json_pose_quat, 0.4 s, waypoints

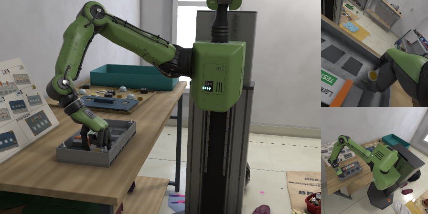R 444 -305 31, 0 -1 -100, -10 99 -1, 28, tips 15 17 124, 15 77 125, 6 44 73, -10 41 64. Base. Camera 1307 182 461, -91 -29 -28, -31 95 2
{"arm": {"position": [0.444, -0.305, 0.031], "rotation": [0.002, -0.052, 0.999, -0.003], "gripper": 0.028, "thumb": [0.015, 0.017, 0.124], "index": [0.015, 0.077, 0.125], "middle": [0.006, 0.044, 0.073], "ring": [-0.010, 0.041, 0.064]}, "base": [0.000, 0.000, 0.000]}

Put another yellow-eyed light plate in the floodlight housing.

{"arm": {"position": [0.444, -0.305, 0.044], "rotation": [-0.002, -0.052, 0.999, 0.001], "gripper": 0.027, "thumb": [0.015, 0.018, 0.124], "middle": [0.006, 0.044, 0.074], "ring": [-0.010, 0.041, 0.066]}}
